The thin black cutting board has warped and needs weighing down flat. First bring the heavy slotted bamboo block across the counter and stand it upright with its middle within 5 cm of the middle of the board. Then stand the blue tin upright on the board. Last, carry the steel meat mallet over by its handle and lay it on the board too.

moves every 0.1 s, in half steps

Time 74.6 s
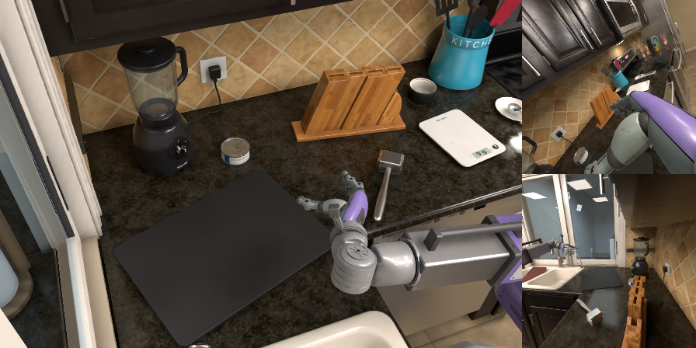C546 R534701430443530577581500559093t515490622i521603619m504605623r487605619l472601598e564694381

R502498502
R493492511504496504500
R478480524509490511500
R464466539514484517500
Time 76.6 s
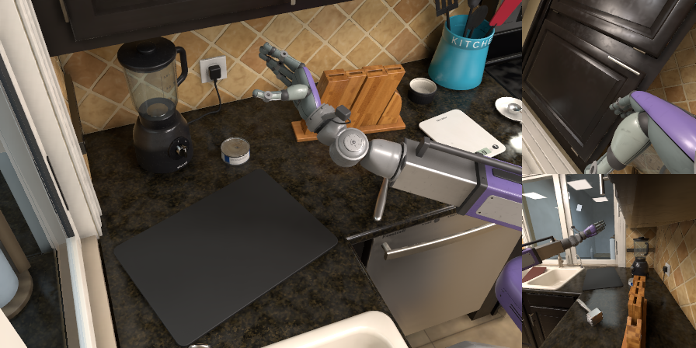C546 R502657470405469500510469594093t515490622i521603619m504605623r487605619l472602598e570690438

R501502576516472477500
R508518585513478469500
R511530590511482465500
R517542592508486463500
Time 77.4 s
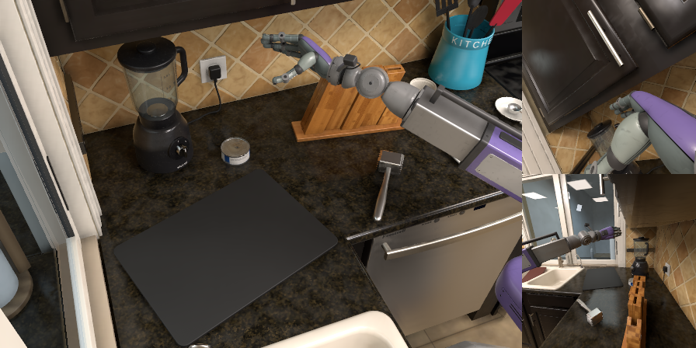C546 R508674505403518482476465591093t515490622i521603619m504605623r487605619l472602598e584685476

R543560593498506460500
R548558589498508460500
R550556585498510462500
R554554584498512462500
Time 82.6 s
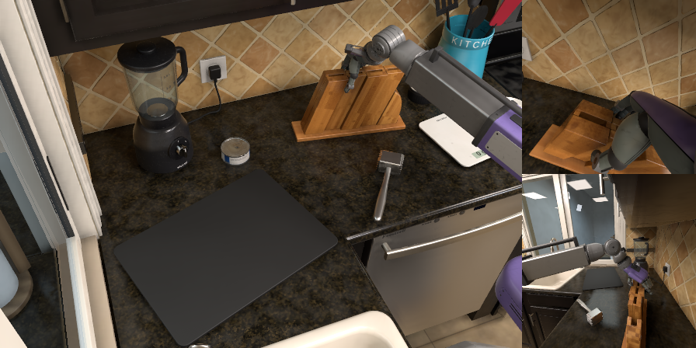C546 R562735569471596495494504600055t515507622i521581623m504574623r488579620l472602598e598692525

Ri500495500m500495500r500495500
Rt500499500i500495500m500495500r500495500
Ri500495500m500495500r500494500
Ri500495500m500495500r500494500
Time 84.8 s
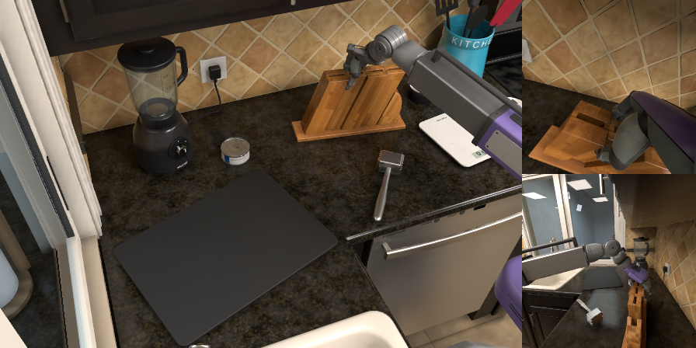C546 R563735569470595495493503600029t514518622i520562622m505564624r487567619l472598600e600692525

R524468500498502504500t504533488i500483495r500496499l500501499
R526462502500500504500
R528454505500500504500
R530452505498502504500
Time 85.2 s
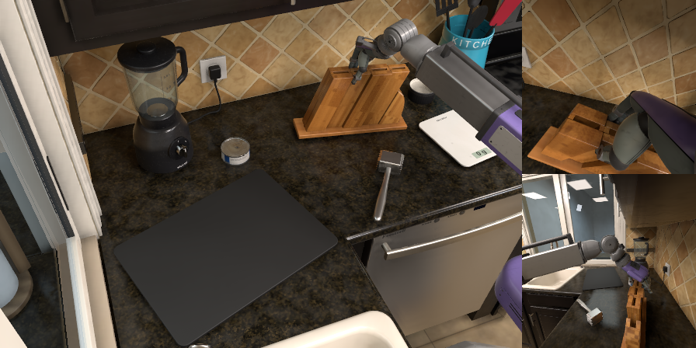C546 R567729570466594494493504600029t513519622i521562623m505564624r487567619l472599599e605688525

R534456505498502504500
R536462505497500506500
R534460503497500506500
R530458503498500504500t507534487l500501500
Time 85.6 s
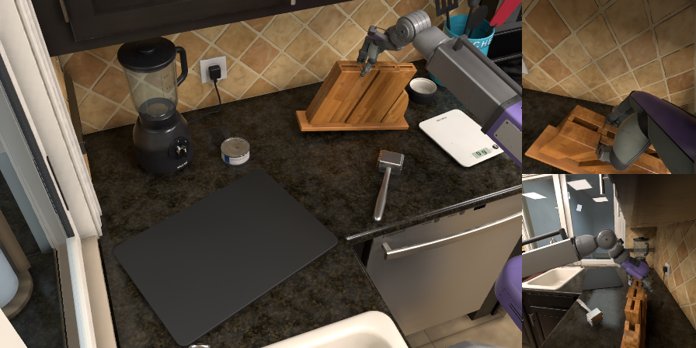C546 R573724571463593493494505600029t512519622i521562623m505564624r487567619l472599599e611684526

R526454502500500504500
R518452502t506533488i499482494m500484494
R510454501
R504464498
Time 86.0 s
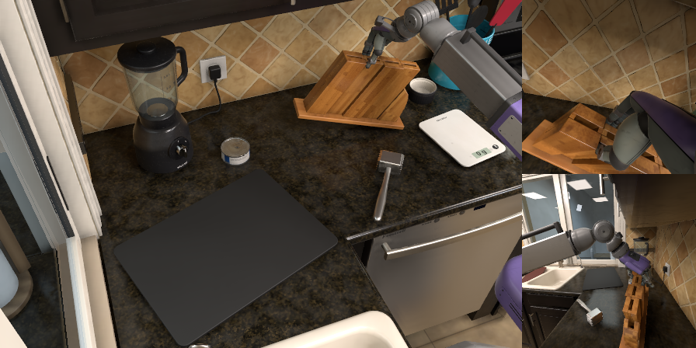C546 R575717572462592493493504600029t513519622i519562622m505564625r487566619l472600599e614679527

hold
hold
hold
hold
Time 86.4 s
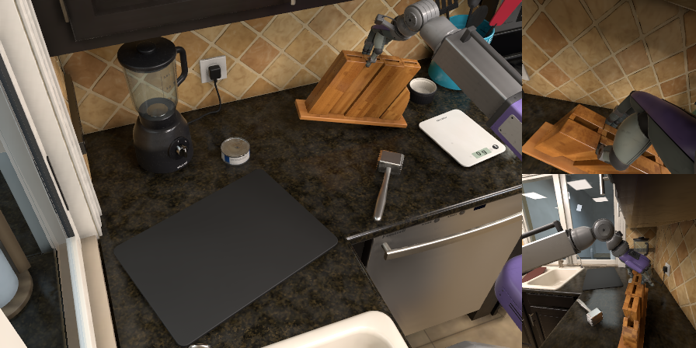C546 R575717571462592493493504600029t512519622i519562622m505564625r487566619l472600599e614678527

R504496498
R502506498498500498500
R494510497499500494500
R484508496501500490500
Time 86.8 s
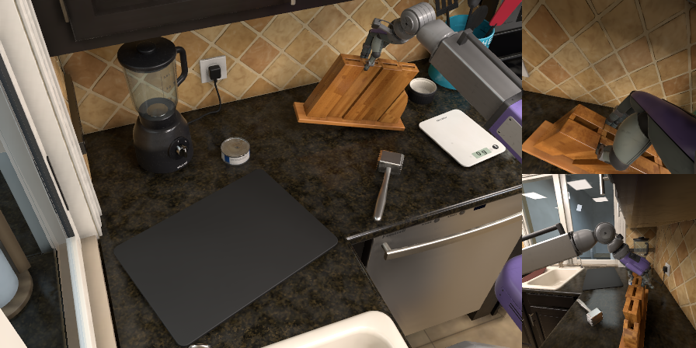C546 R574720571464593493494505600029t513519622i519562622m505564625r487566619l472600599e612680527

R478506496501500488500
R476506494501500486500
R475504494501500486500
R476506496501500488500
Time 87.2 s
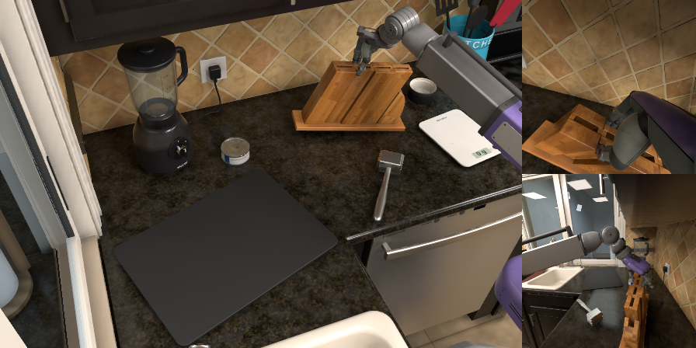C546 R568724571473596495494504600029t513519622i519562622m505564625r487566619l472600599e604681526

R478506496501500488500
R482506496501500490500
R484506494499500490500
R486506495499500492500
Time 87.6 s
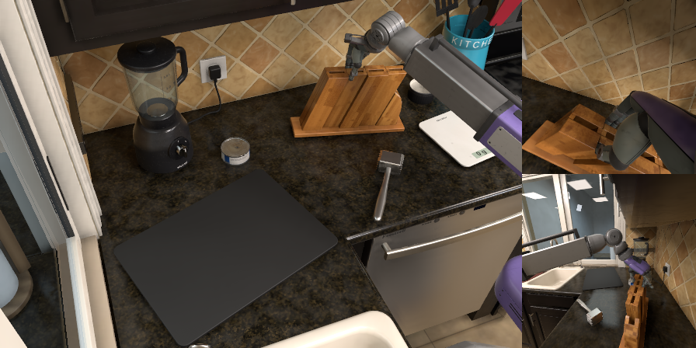C546 R564728570480598495494504600029t513518622i519562622m505564625r487566619l472600599e597684526

R488506497501500492500
R490506497501500492500
hold
R496500498
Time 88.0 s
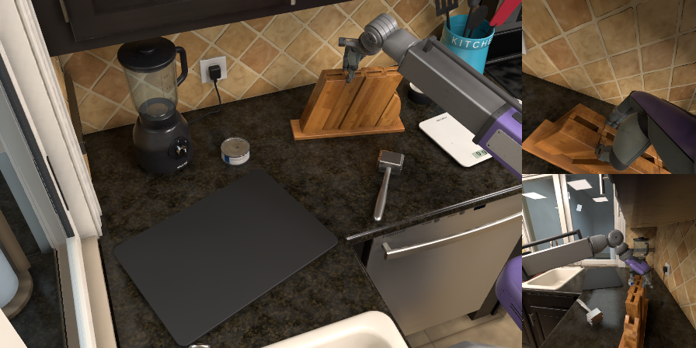C546 R563729570484599496494503600029t513518622i519562622m505563625r487565619l472600599e592685526

hold
R498500500
hold
R502490500
hold
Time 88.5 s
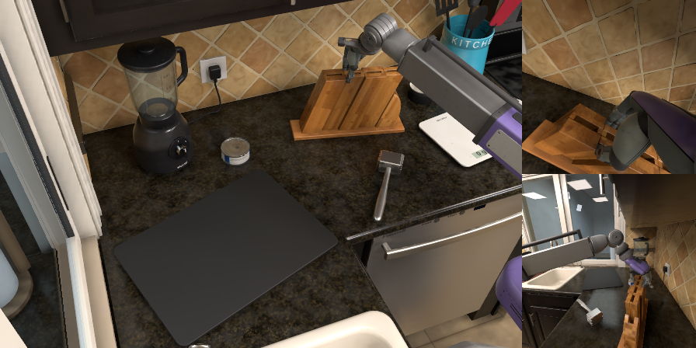C546 R562729570484599496494503600029t513518622i519562622m505563625r487565618l472600599e592685526

hold
hold
R504488498
hold
hold
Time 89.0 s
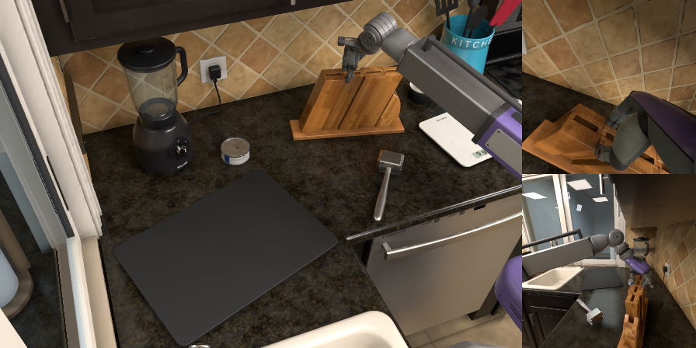C546 R562729570484599496494503600029t514518622i519562622m505563625r487565618l472600599e592684526

hold
hold
R502504498t501518496i501491498m500493497r500499500
R500510496500500500500t499500500i500499500m499500500r500501500
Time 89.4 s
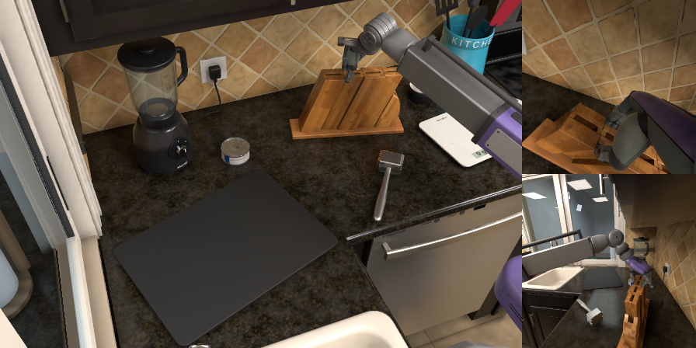C546 R562729570484599496494503600029t514518622i519562622m505563625r487564618l472600599e592685526

Rt500499500i500501500m500501500
Rr500501500l500501499
R500506498t500499500i500501500m501501500r500501500
Rr500502500
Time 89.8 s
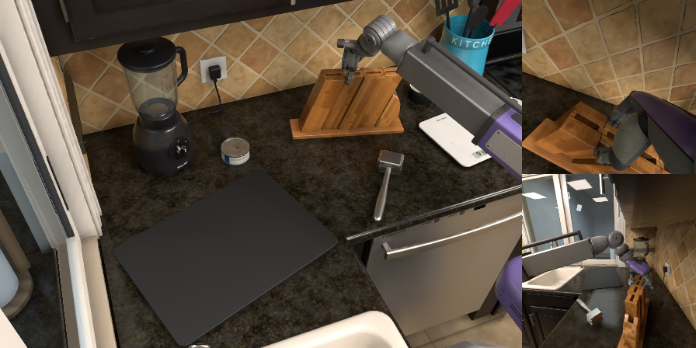C546 R562730570484599496494503600033t514516622i519564623m505565625r487566619l472600599e592686526

Rt500496499i500505500m500505499r500505500
Rt500495500i501513500m499509499r500509501l500501500
Rt501494500i502518500m499514498r500512501
Rt501493501i502522499m499515499r500513501
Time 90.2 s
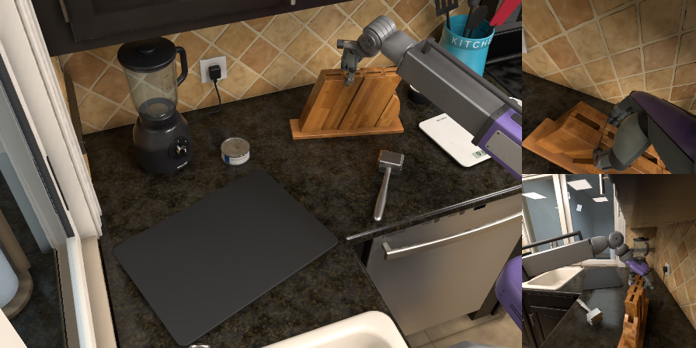C546 R562731569484599496494503600048t514511622i520575623m505574624r487574619l472602598e592686526

Rt501492500i502514500m499513499r500513500
Rt500491500i501508500m500512500r500513500
Rt500490500i500506500m500511500r500512500
Rt500489500i500508499m500511500r500512500
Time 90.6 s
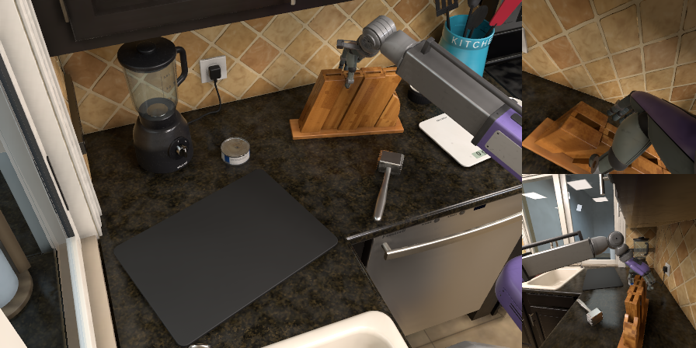C546 R562731570484599496494503600073t515501622i521590623m504590623r487590620l472602598e592686526

Rt500489500i500510498m500511500r500511500
Ri500510497m500511499r500511500
R504496500i500508498m500509500
hold
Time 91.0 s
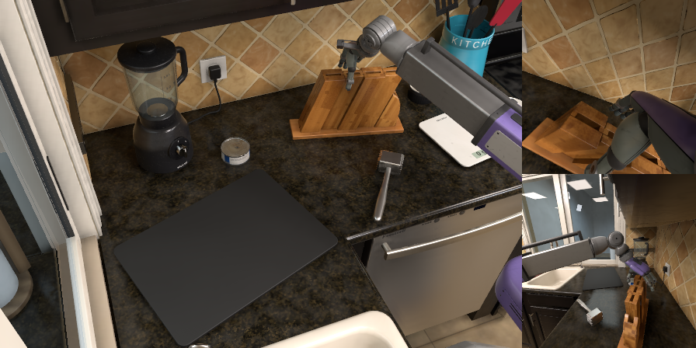C546 R562731570484599496494503600093t515490622i521602620m504603623r487604620l472602598e592686526

Rr500501500
hold
hold
R500508496499506508500t500504500i500497501m500496500r500497500l500498501
R498518496500510516500t500505500i500496502m500495500r500495500l500497502
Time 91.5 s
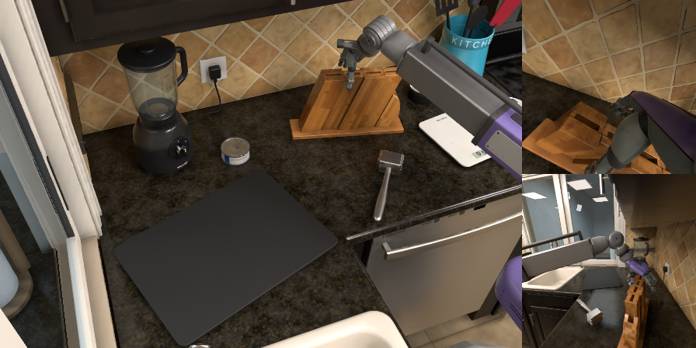C546 R562731570483598496495503600093t515491622i521603619m504605623r487605620l472601599e592687526

R499522494500512520500
R500518496500512518500t500504500i500496501m500496500r500497499
R500510496499508512500t500504500i500496501m500496500r500497499l500497501
Rr500496500l500497502
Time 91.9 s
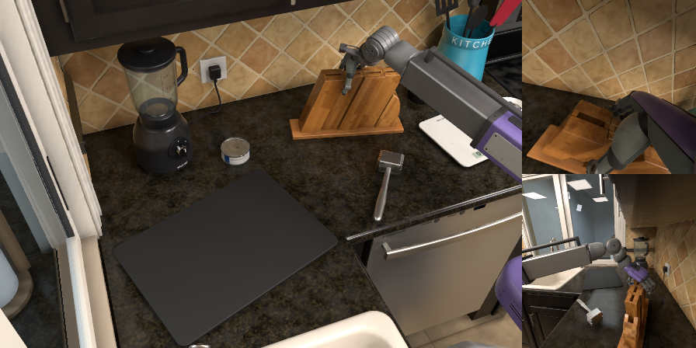C546 R561735569471596497503503600086t515496622i521598621m504599623r487599619l472598600e595692524

Rt500504500i500499501m500496500r500495500
Rt500504500m500496500r500494500l500501500
Rt500504500i500499501l500502499
Rt500504500i500496501m500496500r500495500
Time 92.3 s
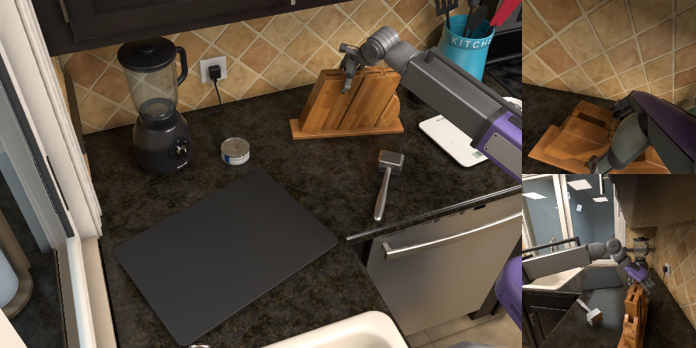C546 R560735569471596497503504600079t515501622i521596621m504594623r487593619l472597601e595692524

Rt500504500i500496501m500496500r500495500
Ri500495501m500496500r500494500
Rt500503500i500495501m500496500r500495500
Rt500503500m500496500r500495500
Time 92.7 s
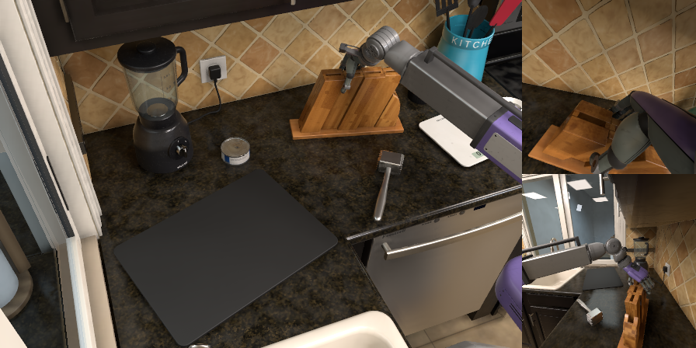C546 R560735569471596497503504600070t515505622i521591622m504590623r487587619l472598600e595692524

Ri500495501m500495500r500495500
Rt500502500i500495500m500495500r500495500
Rt500503500m500495500r500495500
Ri500497500m500495500r500495500
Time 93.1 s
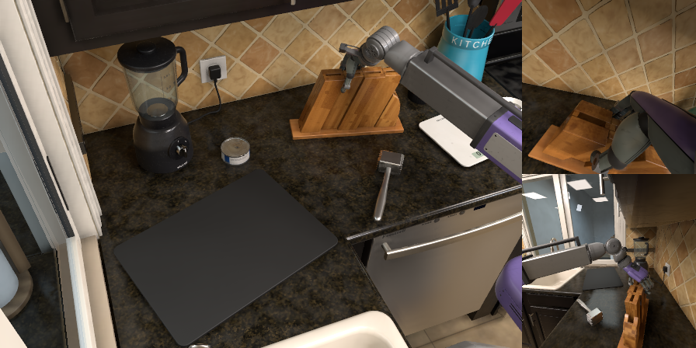C546 R560735569471596497503504600062t515507622i521585623m504584623r487581619l472598600e595692524

Rt500503500i500496500m500495500r500495500
Rt500498500i500494500m500494500r500495500
Ri500496500m500494500r500495500
Ri500496500m500494500r500495500
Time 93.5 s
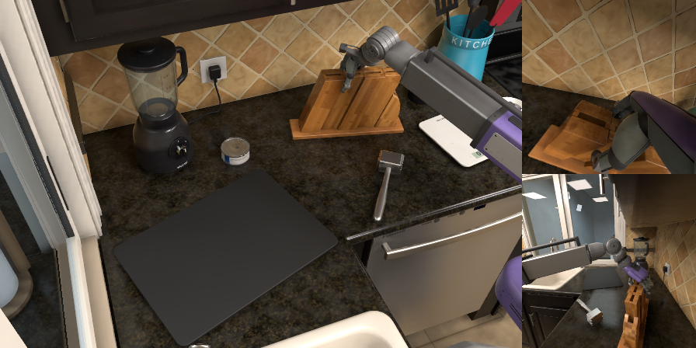C546 R560735569471596497503504600056t515507622i521579623m504577623r487575619l472598600e595692524

Ri500495500m500494500r500495500
Ri500495500m500494500r500495500
Ri500495500m500494500r500495500
Ri500494500m500494500r500495500
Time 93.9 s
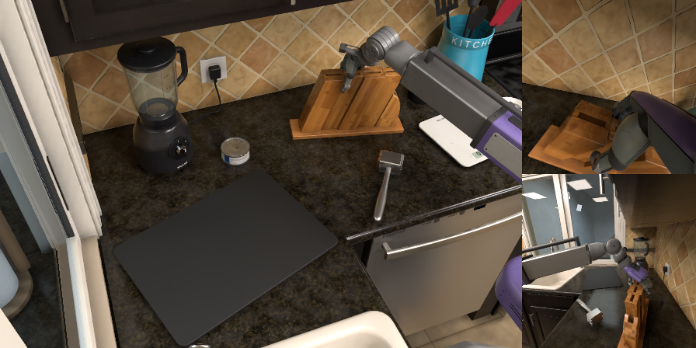C546 R560735569471596497503504600050t515506622i521574623m504570623r488569619l472598600e595692524

Ri500495500m500494500r500500499
Ri500494500m500494500r500501500
Ri500494500m500499500
Rt500507499i500496499m500496498
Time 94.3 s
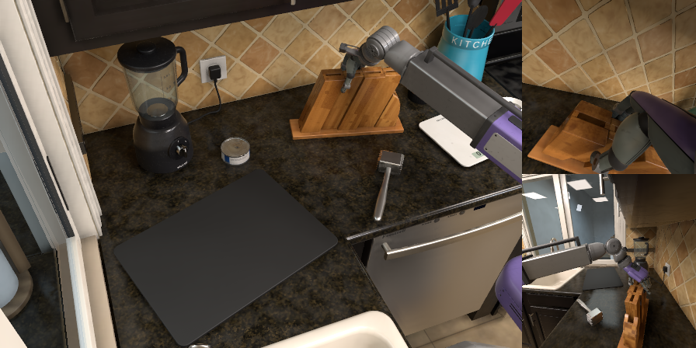C546 R561735569471596497503504600045t515506622i521568623m504566624r487570619l472598600e595692524

Rt501522498i500490498m500493497r500497499l500499500
Rt502534493i500484495m500489496r500495499l500499501
Rt504533491i500484495m500488495
Rt504530491i499482495m500484495r500496499l500502499
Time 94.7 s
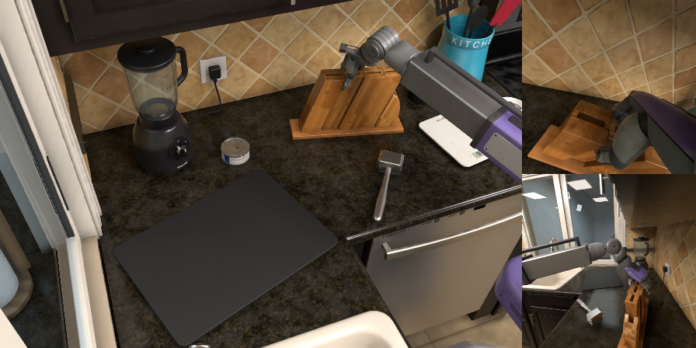C546 R561735569471596497503504600030t514519621i521563622m504565623r487568619l472597601e595692524

Rt504530490i499481495m500482495r501495499l501500500
Ri499480494m500482494l500498501
Rt504531489l500498501
R506494497500500502500
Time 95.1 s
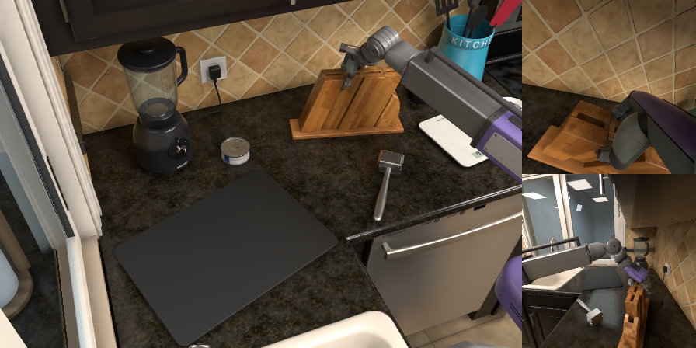C546 R560735569470595497502503600029t514519622i520562623m503564624r488567619l472597601e595692524

R512488497500500504500i500481494l500499501
R518482498499500506500
R522476498499502508500
R524470500499502510500
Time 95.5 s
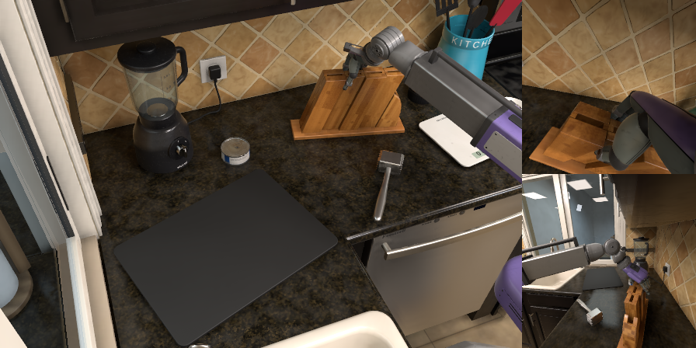C546 R562735569467594497502504600029t514518622i521561622m503564624r488567619l472596602e599692523

R524466502499502510500t505533488i499483494l500498501
R524460500499500508500
R524460500499500508500
R526462500497500510500
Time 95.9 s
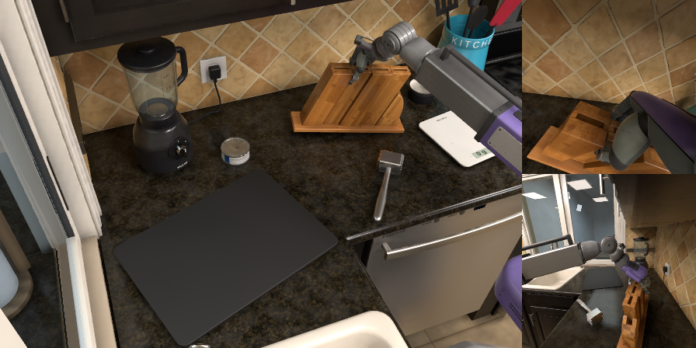C546 R566730569460592497502504600029t514518622i521561622m503564624r488566619l472594602e605689523

R530466503497500512500t504533488i499482494m502485493r500496499l500498501
R534466501497500512500
R536466501499500512500
R536466501499500512500
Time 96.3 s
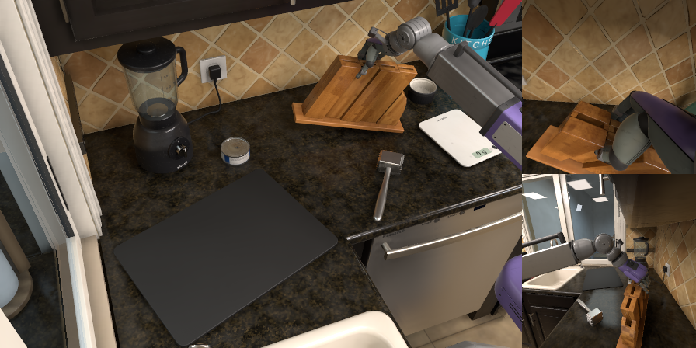C546 R571725570452588496501506600029t514518622i520562622m504564624r488566619l472592603e613687524

R536464501497500512500l500498501
R536464501497500512500
R536466501497500512500
R532466501499502512500
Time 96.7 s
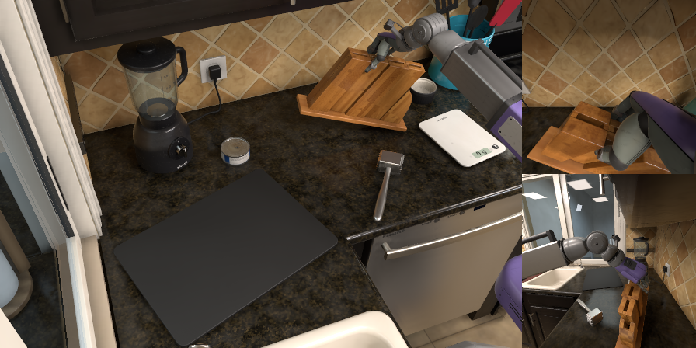C546 R577720571444583494501507600029t514518622i520561622m504564624r488566619l472591604e621685524

R528460503499502510500
R520456500497500506500
R514458499
R508464499
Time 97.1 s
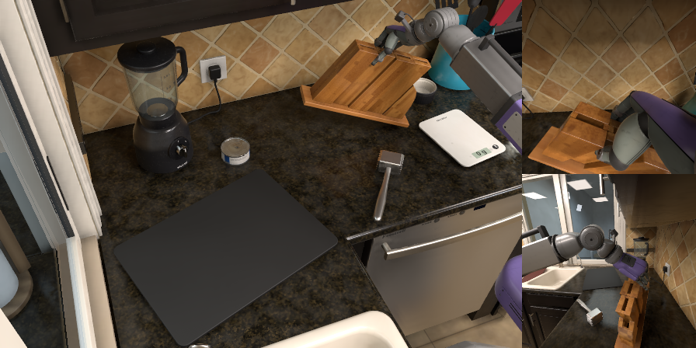C546 R580715571441580494501508600029t513518622i520561622m504563624r488566619l472591604e626681525

R506476499500500500500
hold
hold
hold
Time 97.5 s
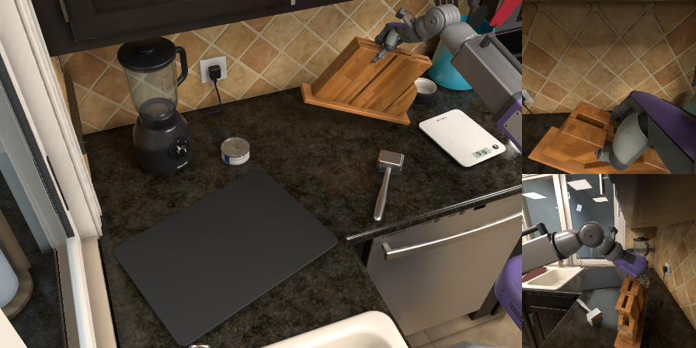C546 R580713571441580494501508600029t513518622i520561622m504563624r488566619l472591604e626680525

hold
hold
R504488498
hold
R504488496
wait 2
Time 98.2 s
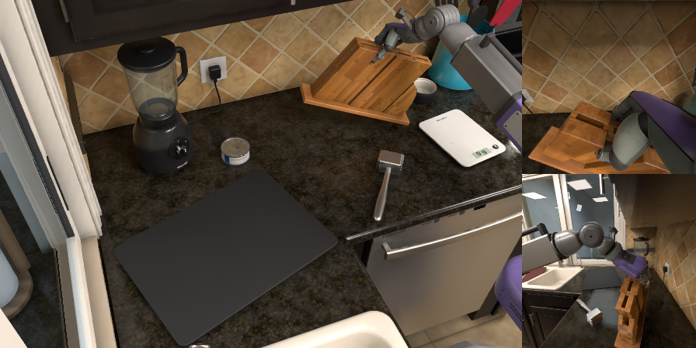C546 R580713571441580494501508600029t513518622i520561622m504563624r488566619l472591604e625680525

R506488499498500502500
R504488498
R497488490500496500500
R486488477500494500500
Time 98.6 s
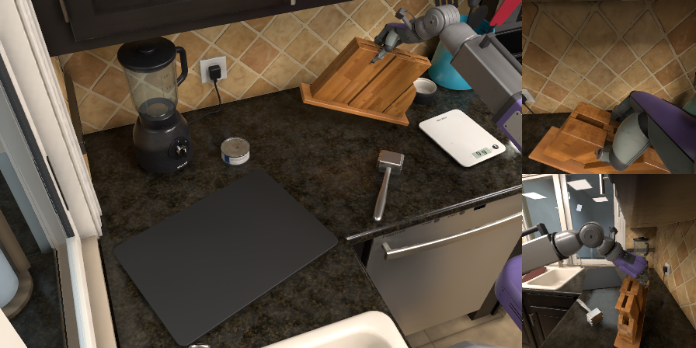C546 R579713570440580494500508600029t513518622i520561622m504564624r488566619l472591604e625680524

R472490461500490500500
R459492450498486500500
R446494437498480500500m501485494l500498501
R441494428498478502500
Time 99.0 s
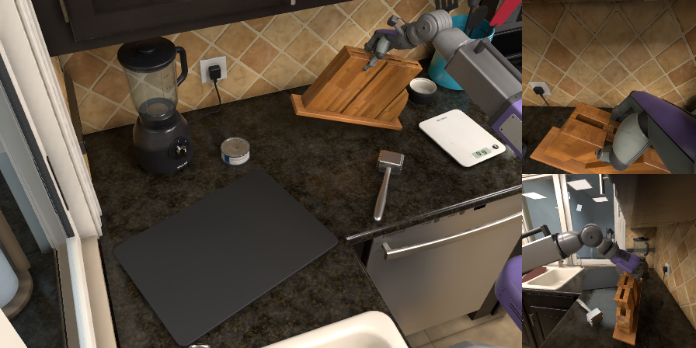C546 R570714561441580488491508599029t513518622i520561622m504563624r488566619l472591604e620681519

R435494421498476502500
R433492421498478502500
R431492419498480500500
R431492419500482500500
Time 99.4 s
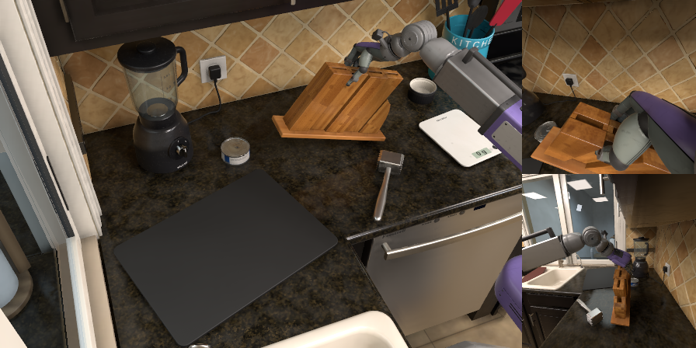C546 R556715545443580479476508597029t513518622i520561622m504563624r488566619l472590604e610682510

R432492417500482500500
R434490415498484500500
R436490415498488500500
R436488415498492502500
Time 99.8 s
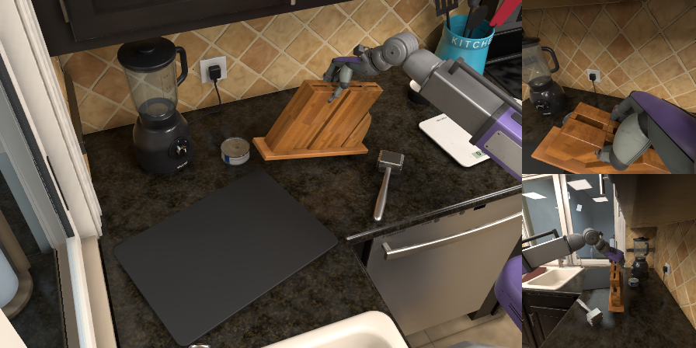C546 R541716528446580473466508594029t513518622i520561622m504563624r488566619l472590604e599682499

R436488413500494502500
R436486413
R436486413498498500500
R438484414
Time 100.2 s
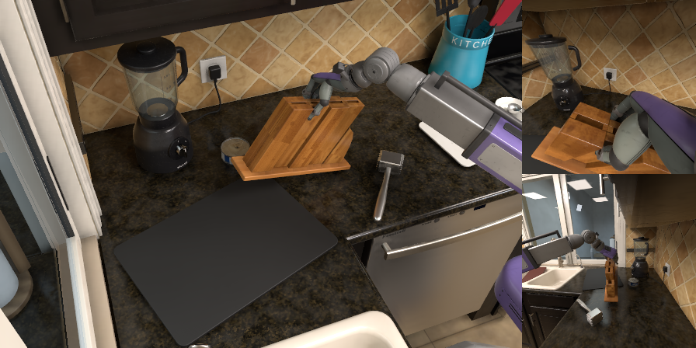C546 R527716510446580472463508593029t513518622i520561622m504563624r488566619l472589604e588683486

R438484414
R438482412
R438480412500498500500
R438480412
